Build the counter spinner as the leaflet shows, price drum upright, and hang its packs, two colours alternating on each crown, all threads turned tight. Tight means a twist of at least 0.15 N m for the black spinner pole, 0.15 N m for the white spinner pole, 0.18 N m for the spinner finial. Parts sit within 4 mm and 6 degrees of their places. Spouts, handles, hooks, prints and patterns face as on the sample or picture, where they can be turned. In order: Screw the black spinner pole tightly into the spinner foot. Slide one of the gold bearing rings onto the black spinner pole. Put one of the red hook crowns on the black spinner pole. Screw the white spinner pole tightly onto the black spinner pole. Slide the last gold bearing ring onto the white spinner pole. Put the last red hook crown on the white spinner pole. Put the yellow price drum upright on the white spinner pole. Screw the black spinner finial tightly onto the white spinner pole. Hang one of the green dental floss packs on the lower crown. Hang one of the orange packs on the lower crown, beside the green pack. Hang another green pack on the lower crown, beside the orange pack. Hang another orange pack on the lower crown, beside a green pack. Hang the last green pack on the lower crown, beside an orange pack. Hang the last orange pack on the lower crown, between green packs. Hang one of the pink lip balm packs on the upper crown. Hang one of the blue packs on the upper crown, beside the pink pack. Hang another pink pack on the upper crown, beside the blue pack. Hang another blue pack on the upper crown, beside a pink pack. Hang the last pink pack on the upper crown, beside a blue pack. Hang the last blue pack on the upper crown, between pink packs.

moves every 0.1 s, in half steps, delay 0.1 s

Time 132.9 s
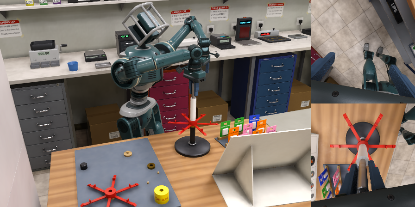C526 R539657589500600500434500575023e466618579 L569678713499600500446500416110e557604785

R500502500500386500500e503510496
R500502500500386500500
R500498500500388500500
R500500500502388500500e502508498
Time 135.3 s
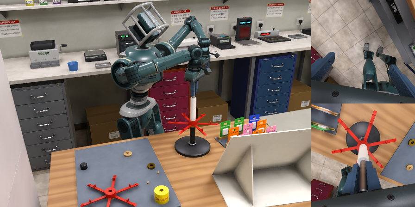C526 R539657589500600500434500425015e467623577 L569678712499600500446500416110e557604785

R501500504498604500500
R501500504498604502500
R501500504498606502500e497484506
R501500504498604502500
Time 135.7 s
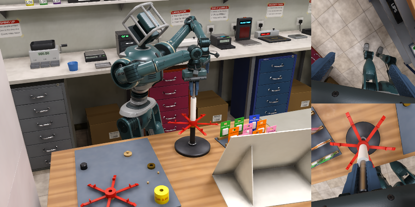C526 R539657588500600500400500492015e467622577 L569678712499600500446500416110e557604785

R501500504498604502500
R501500504500604502500
R501500504500604502500e501484506
R503500505499604504500
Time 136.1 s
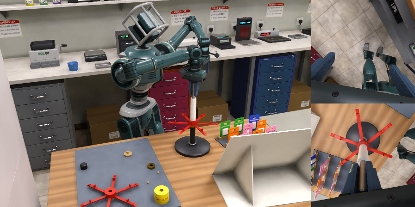C526 R538657588501600500422501563015e465619578 L569678712499600500446500416110e557604785

R503500505499604504500
R503500505499604504500
R502500502500604502500e501482508
R504498503502604502500
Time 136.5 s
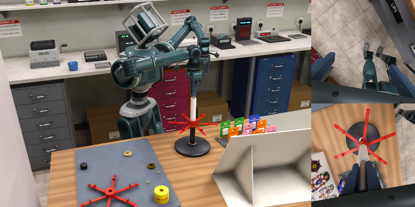C526 R538657589501600500487500599015e465617579 L569678713499600500446500416110e557604785

R504498503501606504500
R504498503502606502500
R502498500502604502500e503482510
R504498501502604502500
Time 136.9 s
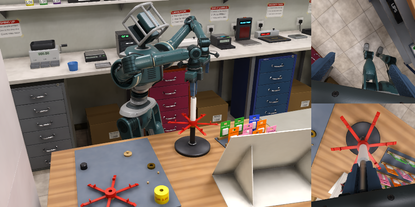C526 R538657589501600499559500580015e464614580 L569678713499600500446500416110e557604785

R504498501502606502500
R502498500502606502500
R502498500502598500500e501482510
R502498500502590500500
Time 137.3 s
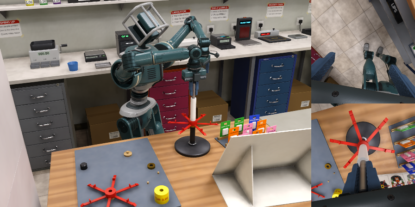C526 R538657589500600499599500517015e464610582 L569678713499600500446500416110e557604785

R502498500502564500500
R502498500502530500500
hold
hold
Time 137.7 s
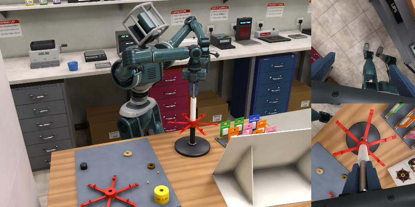C526 R539657589500600499598500480015e464608584 L569678713499600500446500416110e557604785

R502498500502500500510
R502498500502500500508
hold
R500500500502500500500
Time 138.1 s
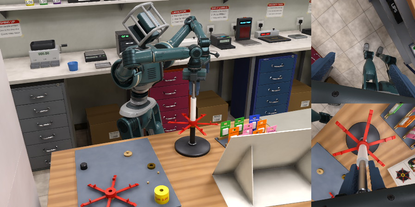C526 R539657589500600499598500479023e464608584 L569678713499600500446500416110e557604785

R498500500502498500500
R498500500500488500500
R500500500500478500500
R500500500500484500500
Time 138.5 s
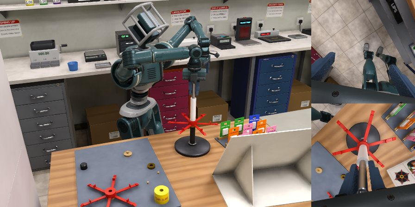C526 R539657589500600500599500485023e464608583 L569678713499600500446500416110e557604785

hold
R500500500500498500500
R500500500500500500478
R500500500500500500500
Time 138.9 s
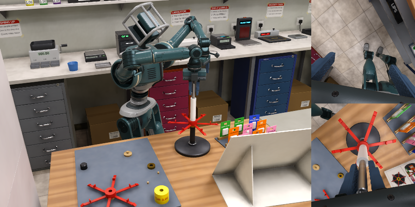C526 R539657589500600500600500490023e464608583 L569678713499600500446500416110e557604785

hold
hold
hold
hold
hold
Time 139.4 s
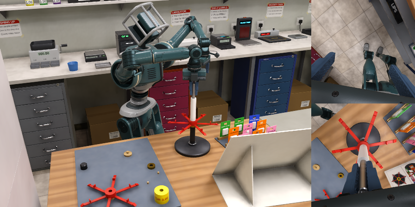C526 R538657589500600500600500490015e464609583 L569678713499600500446500416110e557604785

hold
R502500500500504500500
R502500500500526500500
R502500500500552500500
R502500500500570500500
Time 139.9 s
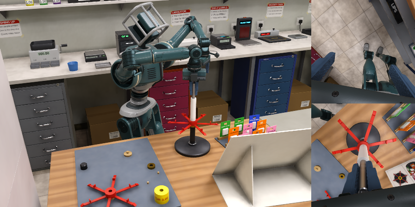C526 R539657589500600500599500487015e464608583 L569678713499600500446500416110e557604785

R502500500500580500500e498482512
R502500500500584500500
R502500500500584500500
R502500500500578500500
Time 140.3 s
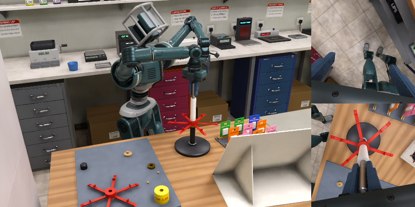C526 R539657589500600500574500433015e463605585 L569678713499600500446500416110e557604785

R500500500500566500500
R500500498500542500500
hold
hold
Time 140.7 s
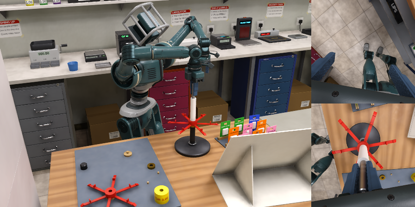C526 R539657589500600500539500408015e463603587 L569678713499600500446500416110e557604785

hold
hold
hold
R500504498
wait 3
R500504498500504500513
hold
hold
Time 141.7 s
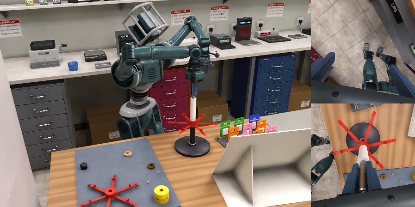C526 R539657589500600500538500407015e463603587 L569678713499600500446500416110e557604785

hold
R500488502
R500462500
R500434500
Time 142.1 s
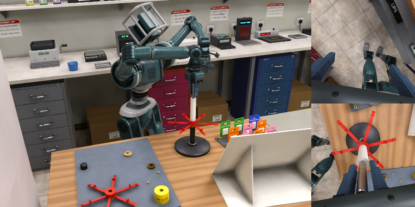C526 R539657589500600500536500407028e463603587 L569678713499600500446500416110e557604785

R500412500
R493410495500496502503
R478434485499486506500e496480516
R461480473497476508506
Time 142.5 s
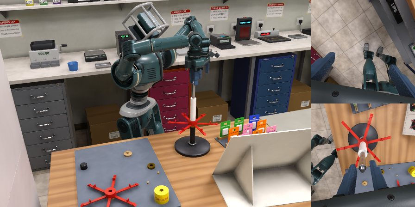C526 R538640588500600500538500407028e464599591 L569678713499600500446500416110e557604785

R453532463495470507500
R447570458495468509504
R445586458495466509500
R447588458493466509504
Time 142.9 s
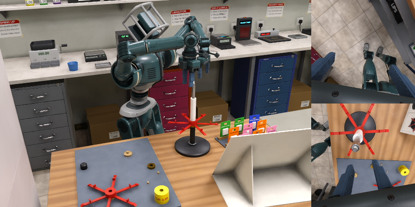C526 R529644581495600496556500417038e457601587 L569678713499600500446500416110e557604785

R447586458493466509500
R447588458493466509504
R447588460493466507500e452562465
R447586458491466507503e452570467
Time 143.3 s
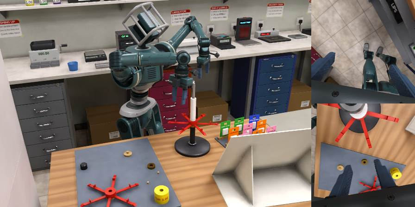C526 R517662572490599489575500434046e448610580 L569678713499600500446500416110e557604785

R447586458491466507500e449572473
R449586459491468505504e448574479
R449586459491468505500e441570486
R449584459489466505500e440564494
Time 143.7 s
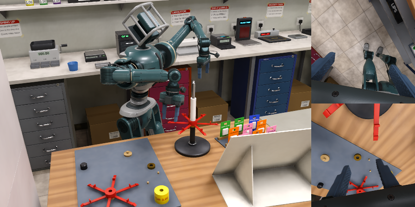C526 R506681563490597480589500455053e437626574 L569678713499600500446500416110e557604785

R449584459489466505500e444564498
R449586459490466503503e439560506
R449586459490466503500e442556510
R449584459490466501500
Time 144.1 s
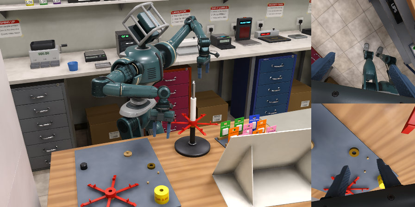C526 R495699554493595470598500478056e424639573 L569678713499600500446500416110e557604785

R451582459490468501500
R458578466490472501500
R473564478494482499500
R487546490496492499500
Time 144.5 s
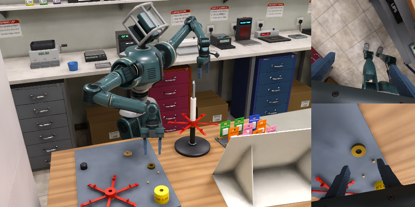C526 R486717546500593462600500502056e413648577 L569678713499600500446500416110e557604785

R496522497498498500500
hold
hold
hold
R500520498
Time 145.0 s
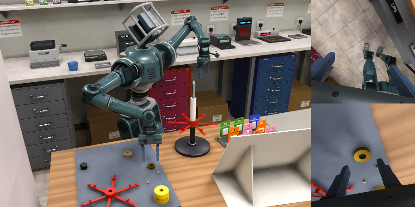C526 R484723544502592461600500505056e412649578 L569678713499600500446500416110e557604785

R503538496
R503540496
R500528498
R500514502
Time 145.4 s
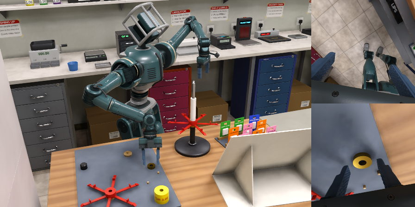C526 R484729544502592461600500505056e415649576 L569678713499600500446500416110e557604785

hold
R500500500
R500500500500500500460
R500500500500500500460
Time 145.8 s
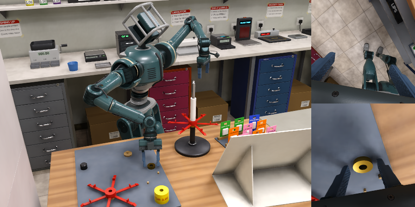C526 R484731544502592461600500505056e415649576 L569678713499600500446500416110e557604785

R500500500500500500460
R500500500500500500460
R500500500500500500461
hold
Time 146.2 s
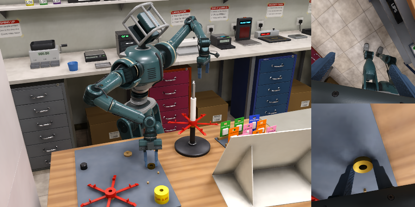C526 R484731544502592461600500505038e415649576 L569678713499600500446500416110e557604785

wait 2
R502474500
R506446501
R521422509
R534412519
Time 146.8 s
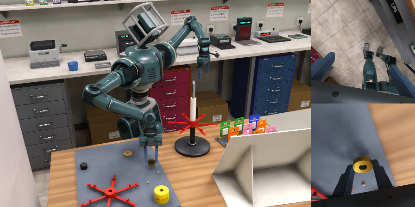C526 R485724544502592461600500505038e414649577 L569678713499600500446500416110e557604785

R545408522
R549408523
R549406525
R547404525
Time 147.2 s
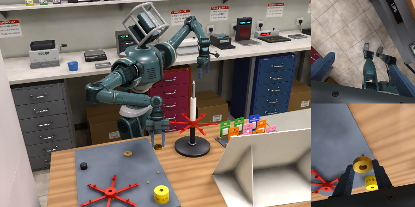C526 R494704549502592461600500505038e417645575 L569678713499600500446500416110e557604785

R547404525
R547404525
R547406527
R547406529
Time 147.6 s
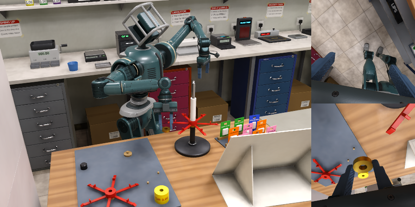C526 R504683555502592461600500506038e427639573 L569678713499600500446500416110e557604785

R546406531
R546408533
R545410536
R547414543e557442514
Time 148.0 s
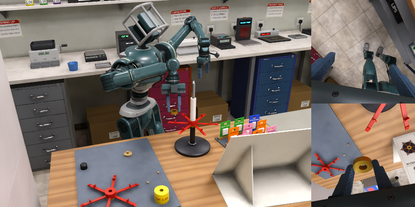C526 R513665561502592461600500505038e438630572 L569678713499600500446500416110e557604785

R550416547e555428524
R554420552e552416535
R555424556500500498500e550410547
R555424558e549412557
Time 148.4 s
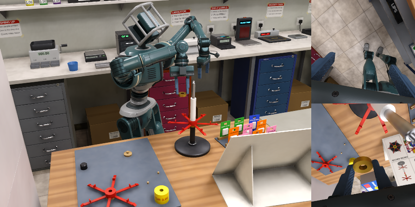C526 R525646572502592461600500505038e451616577 L569678713499600500446500416110e557604785

R553426558e551426557
R550428559e550434561
R546430563e550446561
R542434562e546454561
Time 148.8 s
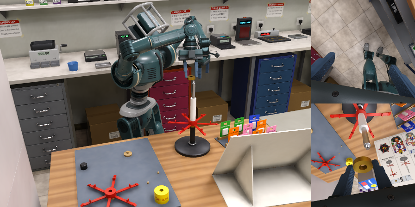C526 R536630585502592461600500505038e462599590 L569678713499600500446500416110e557604785

R530466544e530470544
R517496524e513482524
R507508509
R502504502
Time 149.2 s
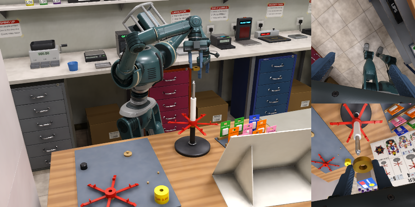C526 R541624594502592461600500505038e469592599 L569678713499600500446500416110e557604785

hold
hold
R492522487
R485544474
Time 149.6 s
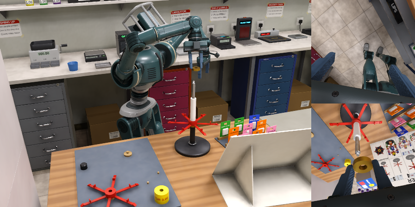C526 R541625594502592461600500506038e469591599 L569678713499600500446500416110e557604785

R484552472
R489550480
R495540491
R498528498
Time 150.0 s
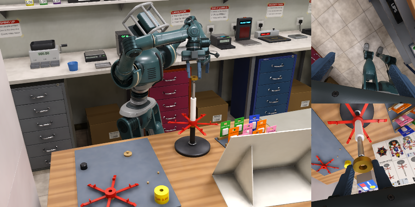C526 R539636588502592461600500506038e465595594 L569678713499600500446500416110e557604785

R500522500
R500520500
R500512500
R500504500
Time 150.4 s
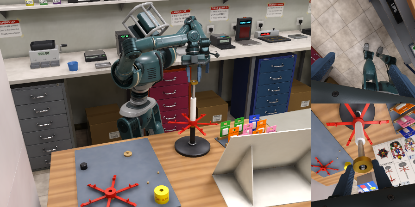C526 R538640588502592461600500506038e464597592 L569678713499600500446500416110e557604785

hold
hold
R500526500
R500554500
R500574500e502516488
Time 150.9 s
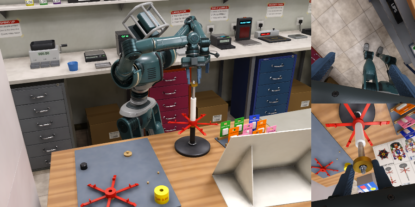C526 R538644588502592461600500506038e464598591 L569678713499600500446500416110e557604785

R500576500
R500562502
R500542500
R500520500
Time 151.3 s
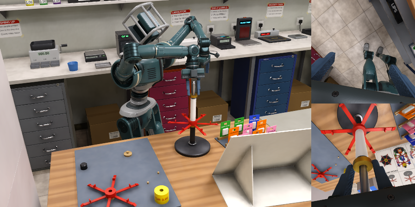C526 R539659588502592461600500506038e465602588 L569678713499600500446500416110e557604785

hold
hold
hold
R500502500500500500513
hold
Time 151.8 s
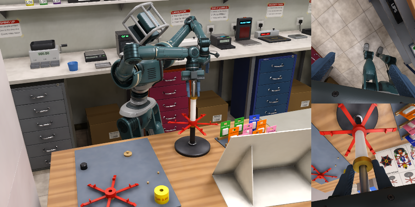C526 R539660588502592461600500506038e465602588 L569678713499600500446500416110e557604785

hold
hold
R500484500
R500458500
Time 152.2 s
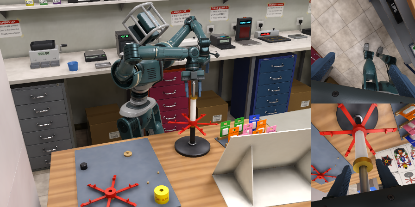C526 R539660588502592461600500506051e465602588 L569678713499600500446500416110e557604785

R500428500
R500404500
R499406494502496500500
R496424481504488501500
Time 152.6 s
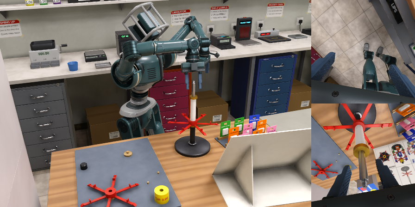C526 R539646588502592461600500506051e464599590 L569678713499600500446500416110e557604785

R491460462506478501500
R485500447508470501500
R478530438510466503503e456532464
R472540436510464503500
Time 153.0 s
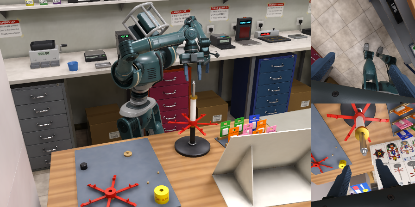C526 R537637581507594466598500520051e460600588 L569678713499600500446500416110e557604785

R470540435510462503500
R470538437510462503500
R468540437509464505500
R468540437507464505500
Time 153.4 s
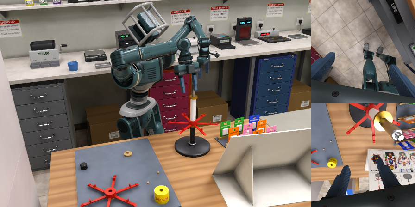C526 R531645568513596476589500546054e450609581 L569678713499600500446500416110e557604785

R466540437507464505503
R462538438507464505500
R460538440507464507500
R457538442507462509500
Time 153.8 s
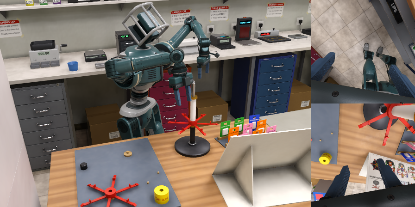C526 R523653554514598485573500568057e443617576 L569678713499600500446500416110e557604785

R453538445507462509500e481522493
R449540447505464509500e480520495
R447538444503464508500e485520494
R447538444505464509500
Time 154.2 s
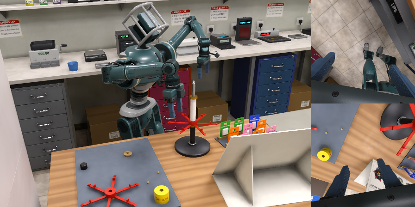C526 R515661543511599493555500584057e440623574 L569678713499600500446500416110e557604785

R449538447505464509503
R448538449503462508500
R448536451501462510500
R446536454501464510500
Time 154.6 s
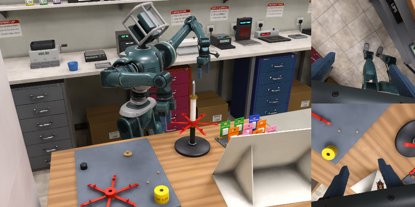C526 R502670530506600499527500596060e438627573 L569678713499600500446500416110e557604785

R445538458501464510500
R443538460501464510500
R443538462501462510500
R445538462499462510503
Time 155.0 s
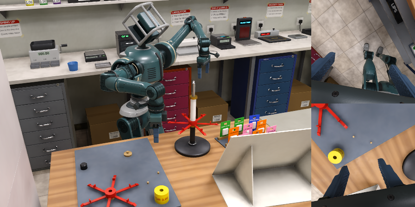C526 R490678521498600500501500600060e437631572 L569678713499600500446500416110e557604785

R445538462499464510500
R443538462497464510500
R444536464497464510500
R444536464497464510500
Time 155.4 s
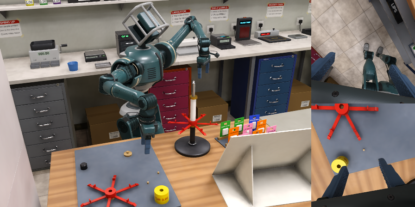C526 R478686512491600498473500596063e435635572 L569678713499600500446500416110e557604785

R444538464497464510500
R446538466495464509500
R445538470495462509500
R447536475493462509500
